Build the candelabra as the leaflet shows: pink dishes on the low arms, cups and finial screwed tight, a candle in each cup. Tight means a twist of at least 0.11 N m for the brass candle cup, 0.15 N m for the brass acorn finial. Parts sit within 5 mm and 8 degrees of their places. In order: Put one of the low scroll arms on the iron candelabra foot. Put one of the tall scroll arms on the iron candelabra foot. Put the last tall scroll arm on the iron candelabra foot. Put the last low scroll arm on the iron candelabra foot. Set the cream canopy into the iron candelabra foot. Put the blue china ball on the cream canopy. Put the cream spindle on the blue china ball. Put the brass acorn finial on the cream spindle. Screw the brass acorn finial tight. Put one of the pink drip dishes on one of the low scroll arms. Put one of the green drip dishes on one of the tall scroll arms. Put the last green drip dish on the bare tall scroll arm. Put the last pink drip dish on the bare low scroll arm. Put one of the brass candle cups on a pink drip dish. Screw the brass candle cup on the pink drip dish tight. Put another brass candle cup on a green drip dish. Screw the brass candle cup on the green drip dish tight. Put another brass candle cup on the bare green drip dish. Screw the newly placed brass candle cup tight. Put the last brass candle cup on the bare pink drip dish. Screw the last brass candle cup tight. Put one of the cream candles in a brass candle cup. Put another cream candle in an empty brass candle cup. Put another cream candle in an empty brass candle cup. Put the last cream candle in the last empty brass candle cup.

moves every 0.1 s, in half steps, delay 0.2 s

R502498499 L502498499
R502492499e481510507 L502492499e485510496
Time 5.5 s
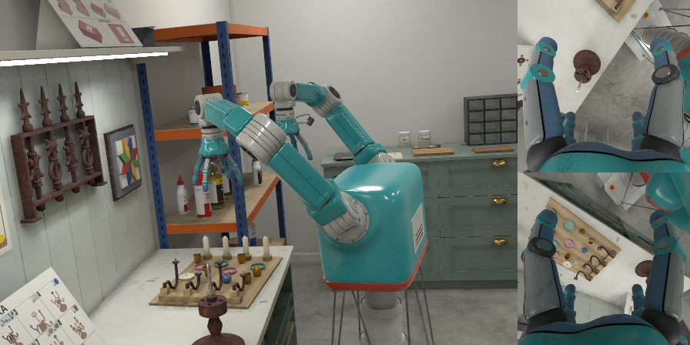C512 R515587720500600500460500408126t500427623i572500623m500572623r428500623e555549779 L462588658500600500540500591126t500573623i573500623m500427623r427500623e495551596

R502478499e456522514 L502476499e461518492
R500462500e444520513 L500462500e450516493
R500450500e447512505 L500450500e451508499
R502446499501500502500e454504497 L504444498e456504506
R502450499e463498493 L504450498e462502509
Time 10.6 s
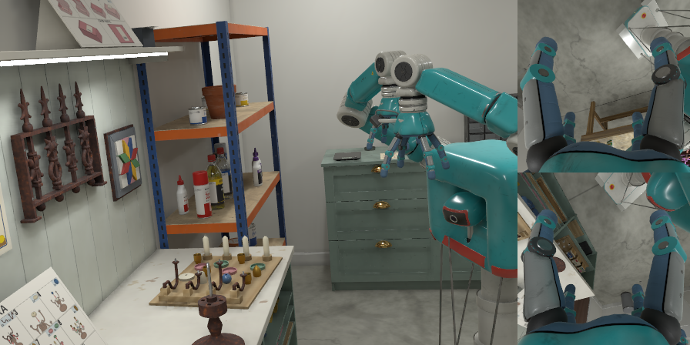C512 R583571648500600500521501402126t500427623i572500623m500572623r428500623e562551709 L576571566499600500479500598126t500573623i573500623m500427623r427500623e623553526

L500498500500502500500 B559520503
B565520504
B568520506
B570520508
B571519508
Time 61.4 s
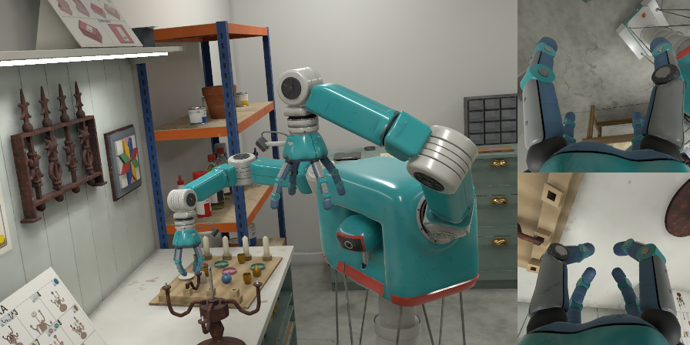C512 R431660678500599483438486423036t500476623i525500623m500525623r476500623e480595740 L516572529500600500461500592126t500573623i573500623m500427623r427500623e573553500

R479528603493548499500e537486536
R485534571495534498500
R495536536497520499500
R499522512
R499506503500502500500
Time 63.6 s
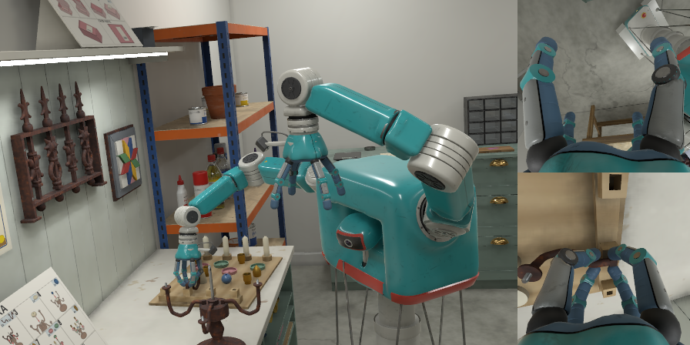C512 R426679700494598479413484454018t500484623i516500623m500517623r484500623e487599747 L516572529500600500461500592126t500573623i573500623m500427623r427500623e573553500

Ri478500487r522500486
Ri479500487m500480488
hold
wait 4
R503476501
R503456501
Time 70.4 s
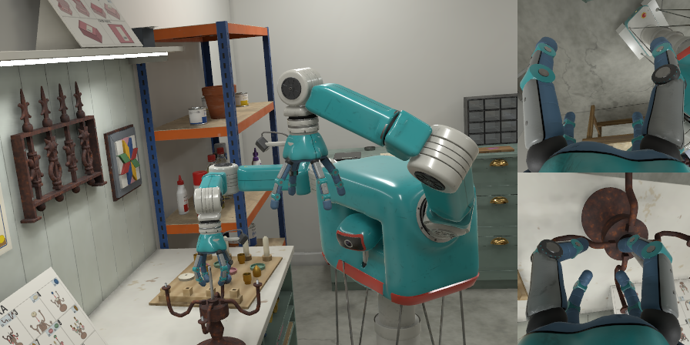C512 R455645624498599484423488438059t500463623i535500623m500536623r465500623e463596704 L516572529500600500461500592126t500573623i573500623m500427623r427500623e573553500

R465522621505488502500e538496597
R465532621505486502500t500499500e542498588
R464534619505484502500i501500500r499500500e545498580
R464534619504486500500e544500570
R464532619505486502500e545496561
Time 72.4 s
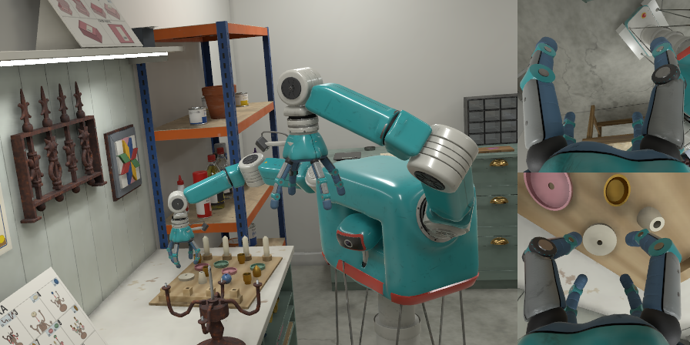C512 R417677745500600500462500407071t500457623i542500623m500542623r458500623e487599747 L516572529500600500461500592126t500573623i573500623m500427623r427500623e573553500

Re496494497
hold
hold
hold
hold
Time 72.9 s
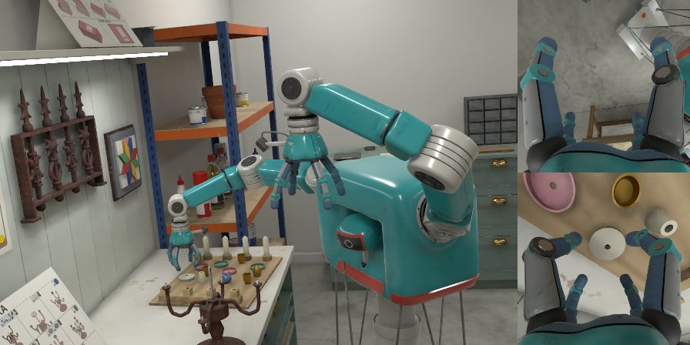C512 R417679746500600500462500407071t500457623i542500623m500542623r458500623e486601746 L516572529500600500461500592126t500573623i573500623m500427623r427500623e573553500

R507498486500528500500
R511498472500558500500
R511498468500574500500
R511498468500578500500
R511498468500572500500
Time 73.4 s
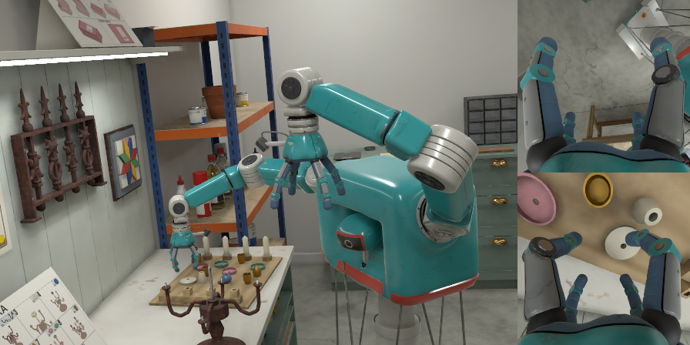C512 R418679742500600500438500421071t500457623i542500623m500542623r458500623e486600747 L516572529500600500461500592126t500573623i573500623m500427623r427500623e573553500

R509498473498562501500
R506496484498538501500
R504496494
R502498499500502500500
hold
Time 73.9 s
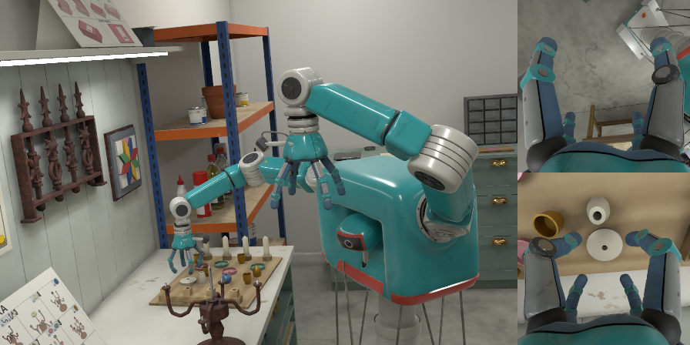C512 R420679736500600500407500462071t500457623i542500623m500542623r458500623e487598747 L516572529500600500461500592126t500573623i573500623m500427623r427500623e573553500

R500502500
R500520500
R498540501t500504500i496500500m500496500r504500500
R498548501t500512500i488500500m500488500r512500500
R500544500t500512500e488524488
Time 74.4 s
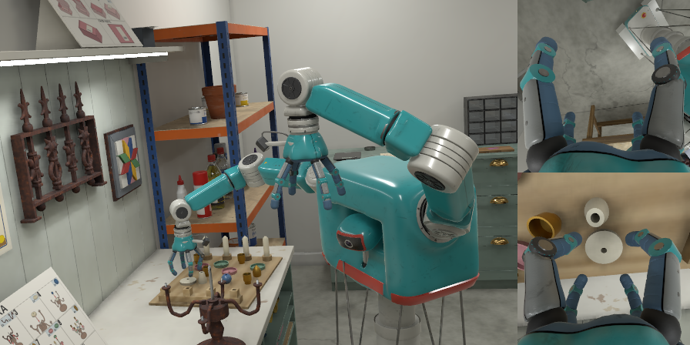C512 R420684735500600500407500462070t500458623i542500623m500542623r458500623e486601746 L516572529500600500461500592126t500573623i573500623m500427623r427500623e573553500

R502524499t500504499i494500499m500494499r506500499e492512493
Rt500499500i499500500m500499500r501500500e496500497
Rt500506498i493500498m500492497r507500498
Rt500512497i485500496m500485495r514500496
Rt500515496i480500494m500480494r520500494
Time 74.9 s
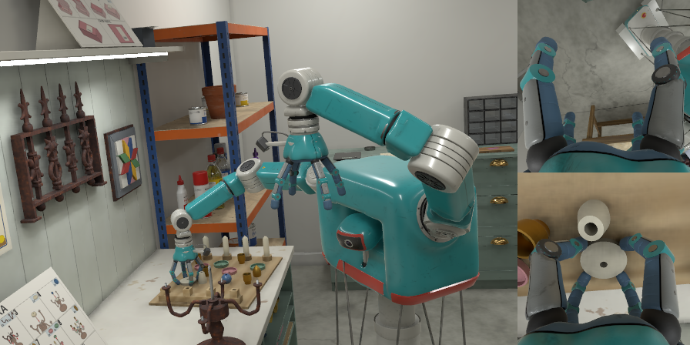C512 R420690735500600500407500462056t500465623i534500623m500534623r465500623e485604745 L516572529500600500461500592126t500573623i573500623m500427623r427500623e573553500

hold
R501494502
R502472499m500481494
R504442494
R509418469
R519408438
R528418409
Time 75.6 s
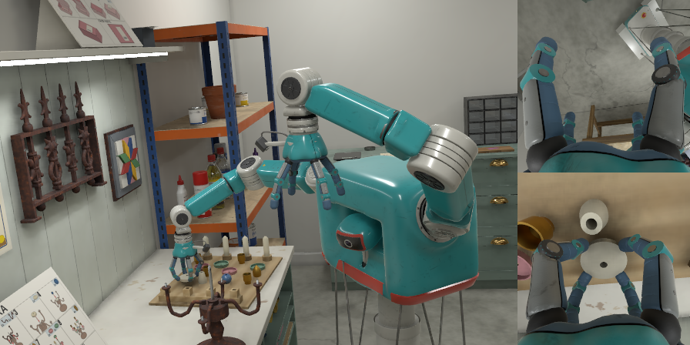C512 R420682734500600500407500462052t500467623i533500623m500533623r467500623e487598747 L516572529500600500461500592126t500573623i573500623m500427623r427500623e573553500

R532434391499502498500
R533442384
R535444383
R534444382e477486475
R534444382500502500500
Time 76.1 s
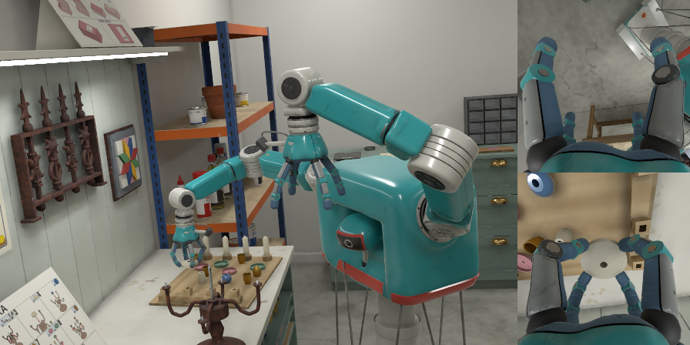C512 R427665710500600500407500463052t500467623i533500623m500533623r467500623e487591747 L516572529500600500461500592126t500573623i573500623m500427623r427500623e573553500

R534444382
R533444384
R533444384
R534444382
R534444382e456486421
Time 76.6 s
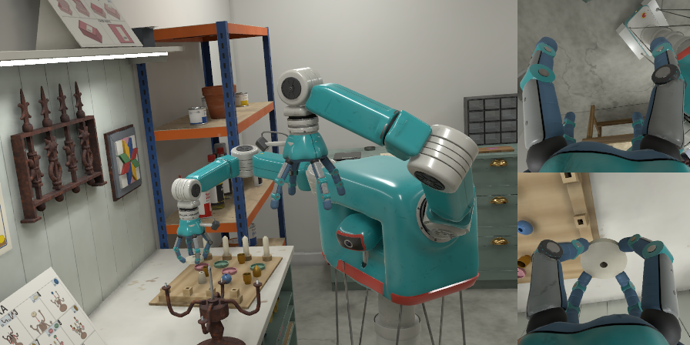C512 R436650678500600501407500464052t500467623i533500623m500533623r467500623e479589737 L516572529500600500461500592126t500573623i573500623m500427623r427500623e573553500

R533444384500502500500
R533442384
R534442382497502499500
R534442382
R533446384
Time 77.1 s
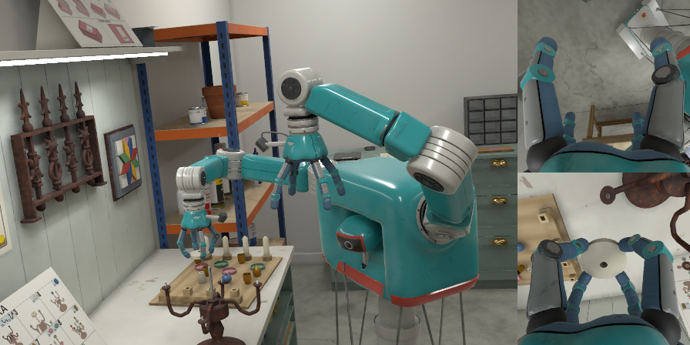C512 R445635646500600501406500465052t500467623i533500623m500533623r467500623e467586715 L516572529500600500461500592126t500573623i573500623m500427623r427500623e573553500

R532460387
R530478397e498484399
R520510435e499500438
R509534473e498514477
R503528496
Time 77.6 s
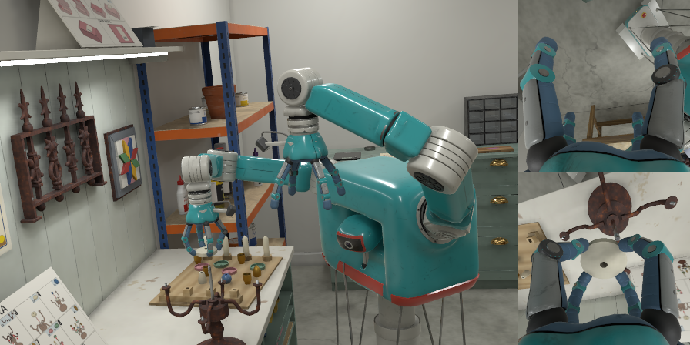C512 R454624612500600500406500465052t500467623i533500623m500533623r467500623e463582684 L516572529500600500461500592126t500573623i573500623m500427623r427500623e573552500

R501508502
hold
hold
hold
hold
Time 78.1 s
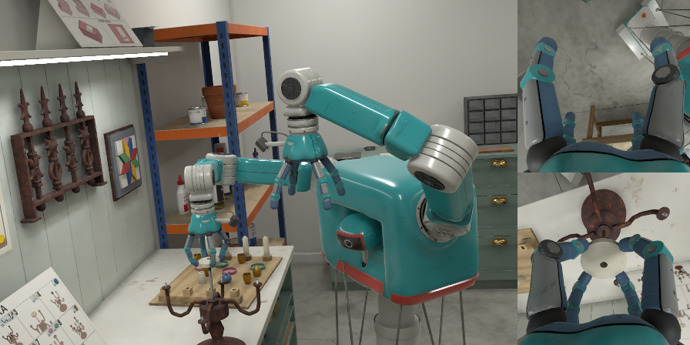C512 R455629611500600500406500465052t500467623i533500623m500533623r467500623e463583683 L516572529500600500461500592126t500573623i573500623m500427623r427500623e573553500

R502500499
R502502499
R501504502
R501504502
R503504501
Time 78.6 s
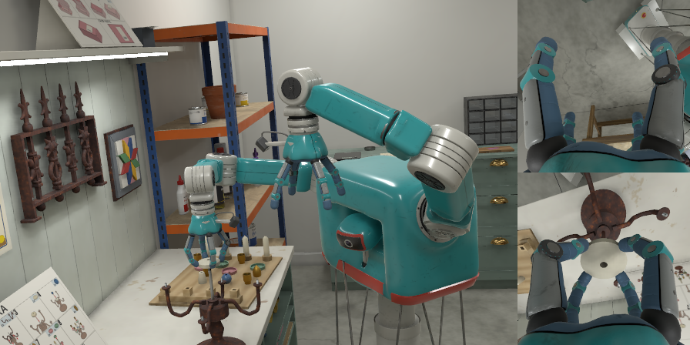C512 R455630611500600500406500465052t500467623i533500623m500533623r467500623e463584683 L516572529500600500461500592126t500573623i573500623m500427623r427500623e573553500

R503504501
R503502501
R501500502i482499494r518499494
Ri482499494r518499494
Ri482499494r518499494
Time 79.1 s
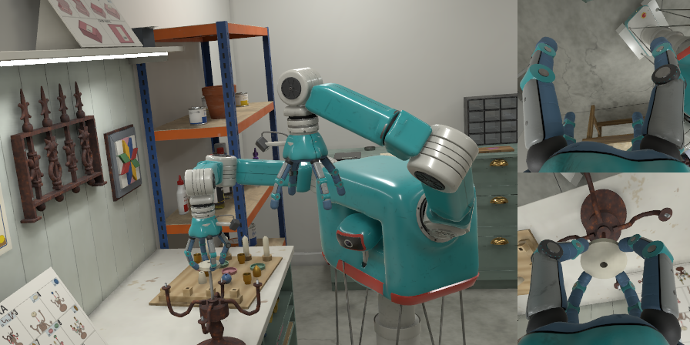C512 R455632611500600500406500465052t500467623i533500623m500533623r467500623e463585683 L516572529500600500461500592126t500573623i573500623m500427623r427500623e573553500

Ri482499494r518499494
R502500499i482499494r518499494
R502522499i482499494r518499494
R503548501i482499494r518499494
R503568501i482499494r518499494
R503574501i482499494r518499494
R503560501i482498494r518499494
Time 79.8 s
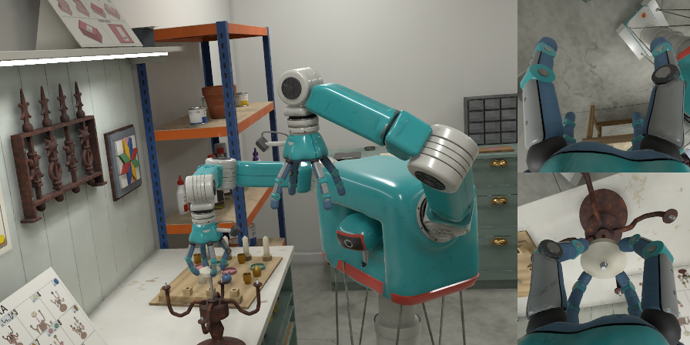C512 R455639611500600500406500465052t500467623i533500623m500533623r467500623e462590684 L516572529500600500461500592126t500573623i573500623m500427623r427500623e573553500

R501540502t500510497i486499496m500486496r514499496
R500520500t500504499i495500499m500495499r505500499
Rt500499500i501500500m500501500r499500500
Rt500498500i502500500m500502500r498500500
R503496501t500497500i503500500m500503500r497500500
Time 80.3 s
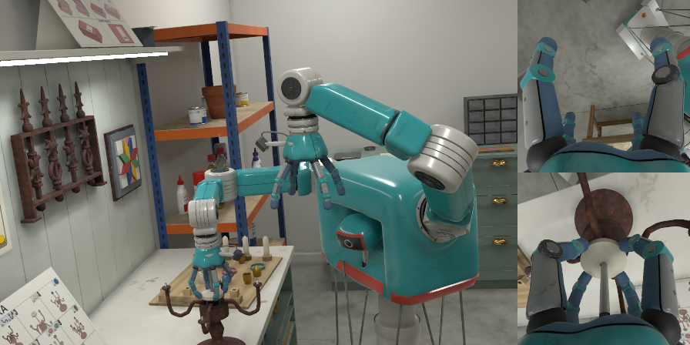C512 R454652611500600500406500465053t500467623i533500623m500533623r467500623e462596684 L516572529500600500461500592126t500573623i573500623m500427623r427500623e573553500

Rt500496500i504500500m500504500r496500500
Rt500496500i504500500m500504500r496500500
hold
R501494502t500498500i502500500m500502500
R501474502
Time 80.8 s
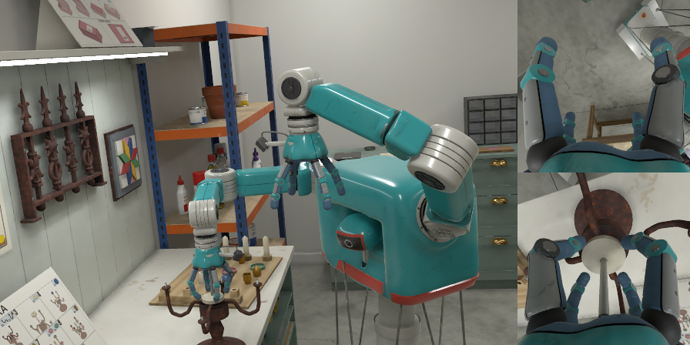C512 R455652611500600500406500465062t500462623i538500623m500538623r462500623e462596684 L516572529500600500461500592126t500573623i573500623m500427623r427500623e573553500

R503446501i501500500m500501500
R503414501
R502394504r499500500e505442497
R501394521e507440514
R503412547500502500500t500504500i496500500m500496500r504500500
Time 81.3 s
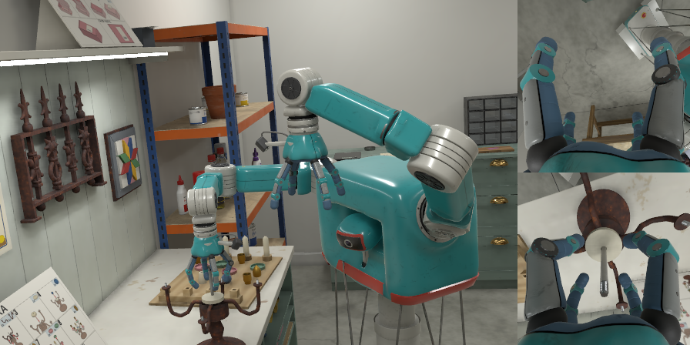C512 R455641611500600500406500465065t500461623i539500623m500539623r461500623e462591684 L516572529500600500461500592126t500573623i573500623m500427623r427500623e573553500

R502466579t500505500i495500500m500495500
R501520604r505500500
R499548614t500505500i495500500m500495500r505500500
R502552615t500503499i496500499m500496499
R503550612t500507499i490500498m500490498r510500498
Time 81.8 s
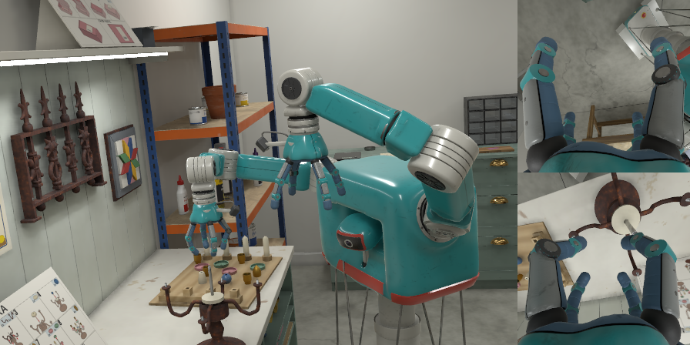C512 R454629630500600500406500466057t500465623i535500623m500535623r465500623e464584705 L516572529500600500461500592126t500573623i573500623m500427623r427500623e573553500

R501550613503502501500t500502500i497500500m500497500r503500500
R501550613t500506499i491500498m500491498r509500498e548502597
R503550612500502500500t500498501i504500501m500504501r497500501
R503548612t500497501i504500501m500504501r496500501
R501550613t500496501
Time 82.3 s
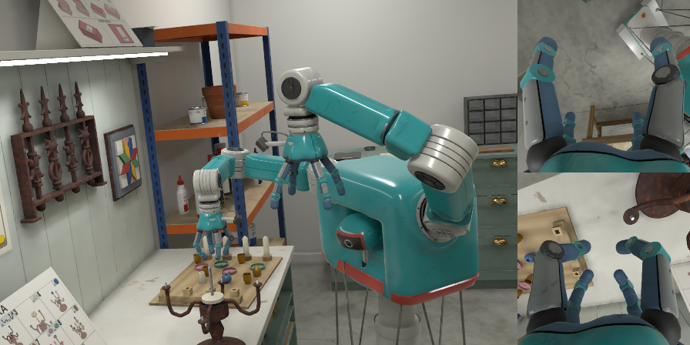C512 R454643661500600500406500467042t500471622i527500622m500527622r473500622e476587733 L516572529500600500461500592126t500573623i573500623m500427623r427500623e573553500

R500550611
R500550611
R500548611500502500500
R501548613
R500550611
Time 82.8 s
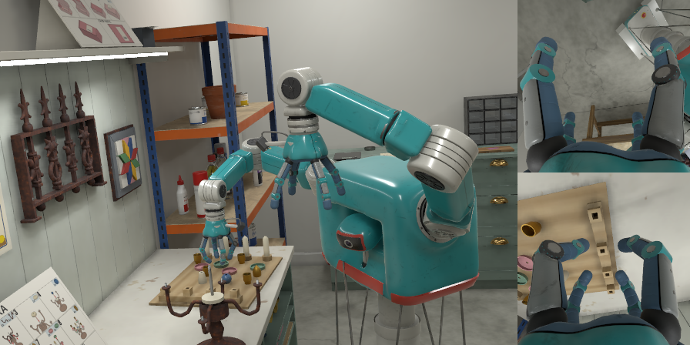C512 R454658691500600500405500468050t500468623i532500623m500532623r468500623e495584751 L516572529500600500461500592126t500573623i573500623m500427623r427500623e573553500

R500550611
R497548606
R498546594
R502544564500502500500
R501538530
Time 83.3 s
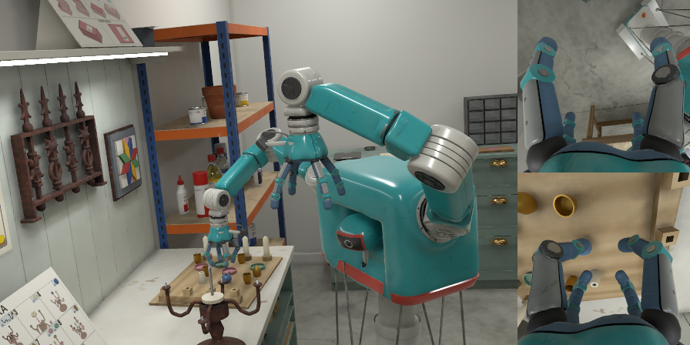C512 R453671718500600500405500468051t500468623i532500623m500532623r468500623e504580757 L516572529500600500461500592126t500573623i573500623m500427623r427500623e573553500

R502524508
hold
hold
hold
R502516499
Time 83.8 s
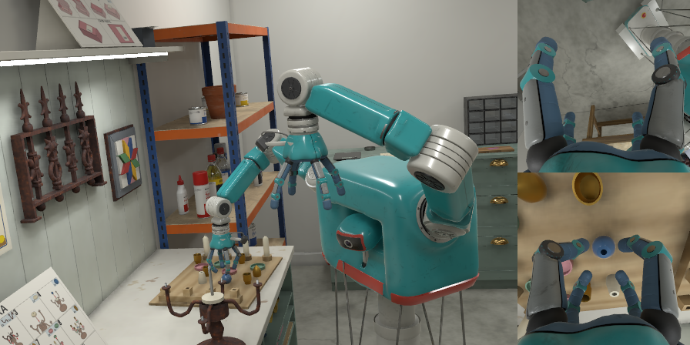C512 R454679727500600499405500469051t500468623i532500623m500532623r468500623e505582757 L516572529500600500461500592126t500573623i573500623m500427623r427500623e573553500

R503534496t500504500i496500500m500496500r504500500
R504540498t500512500i488500500m500488500r512500500
R502532499t500512500
R500518500t500504499i495500499m500494499r506500499
Rt500501500i497500500m500497500r501500500
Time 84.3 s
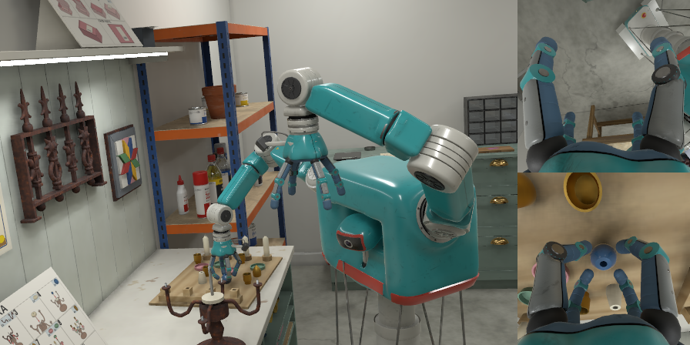C512 R454686727500600500405500469038t500474623i526500623m500527623r473500623e502585757 L516572529500600500461500592126t500573623i573500623m500427623r427500623e573553500

Rt500504498i495500498m500495498r505500498
Rt500510497i488500496m500488496r512500496
Rt500514494i481500492m500482492r519500492
Ri481500492m500481492
R502496499i482500492
R502474499
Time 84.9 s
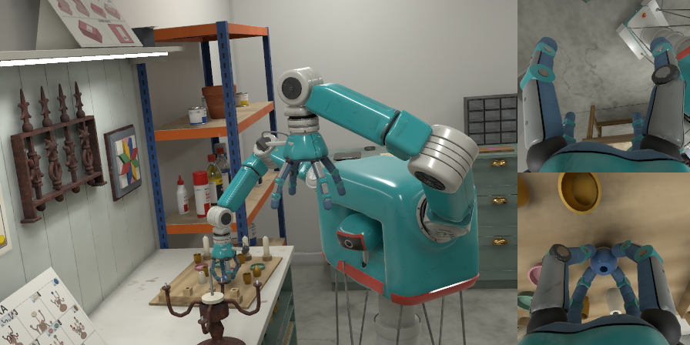C512 R454688727500600500405500469030t500478623i522500623m500522623r478500623e502587756 L516572529500600500461500592126t500573623i573500623m500427623r427500623e573553500

R501444493m500482492
R501418471
R504410438
R503420410
R501436391502502499500
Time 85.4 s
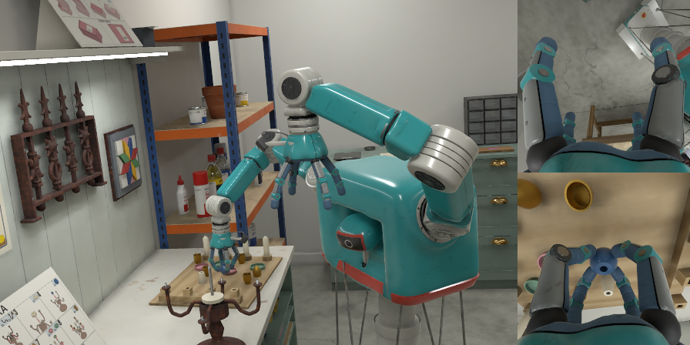C512 R454673720500600500405500469030t500478623i522500623m500522623r478500623e505581757 L516572529500600500461500592126t500573623i573500623m500427623r427500623e573553500

R501444382e448518474
R500446380e439516465
R500446380e432520455
R502446379
R502446379498502501500
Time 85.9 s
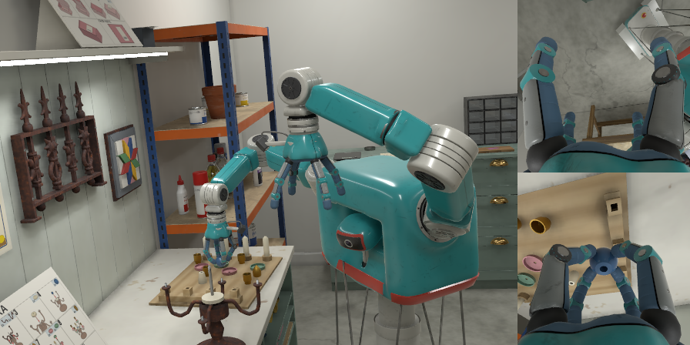C512 R454657688500600501405500470030t500478623i522500623m500522623r478500623e491585749 L516572529500600500461500592126t500573623i573500623m500427623r427500623e573553500

R500446380
R500444380
R503444381499502498500
R503444381e445492393
R500444380e454486391
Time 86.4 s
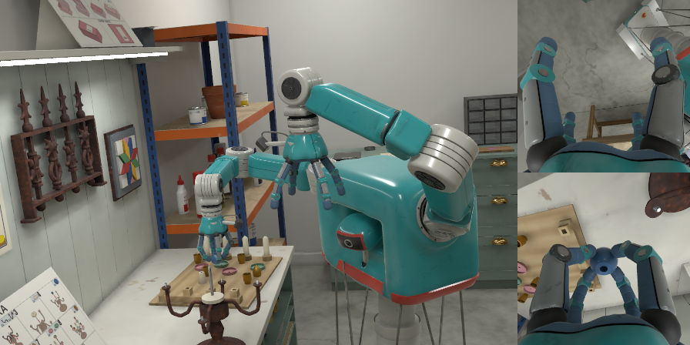C512 R454644658500600500404500471030t500478623i522500623m500522623r478500623e475589732 L516572529500600500461500592126t500573623i573500623m500427623r427500623e573553500

R500444380e464482384
R503446381e475480383
R503446386
R501452395498502501500
R501478424
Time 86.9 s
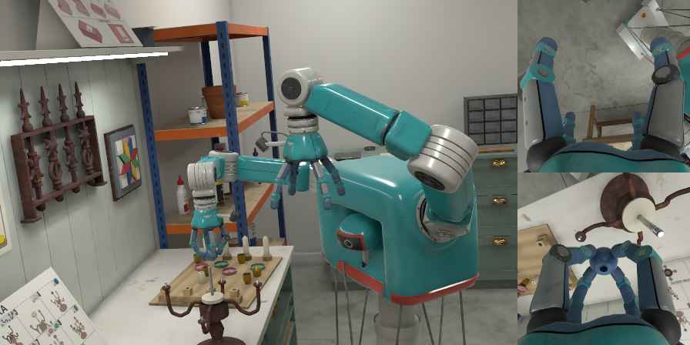C512 R455628623501600500404501471030t500478623i522500623m500522623r478500623e463583694 L516572529500600500461500592126t500573623i573500623m500427623r427500623e573553500

R503504454
R500508482
hold
Ri483499492r518499493
Ri483499492r518499493
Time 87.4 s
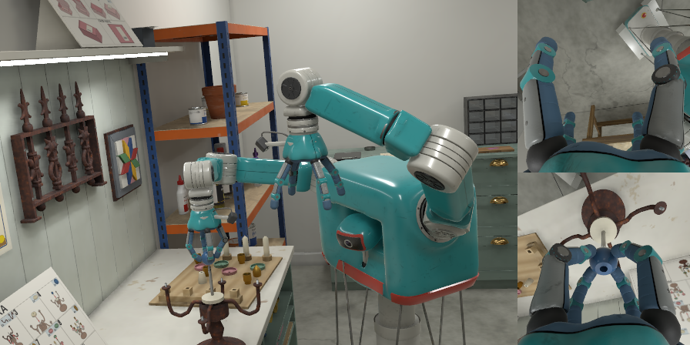C512 R454627611500600500404500472030t500478623i522500623m500522623r478500623e463583683 L516572529500600500461500592126t500573623i573500623m500427623r427500623e573553500

R503498501i482499492r518499492
Ri482499492r518499492
R501500502i482499492r518499492
R501502502i482498492r518498492
R501504502i482498492r518498492
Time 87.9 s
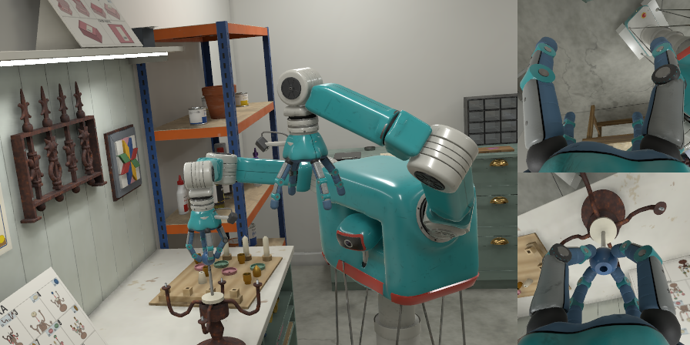C512 R455627611500600500404500472030t500478623i522500623m500522623r478500623e463583683 L516572529500600500461500592126t500573623i573500623m500427623r427500623e573553500

R501504502i483498492r518498492
R503504501i483498492r518498492
R503504501i482498492r518498492
R503504501i482498492r518498492
Ri482498492r518498492
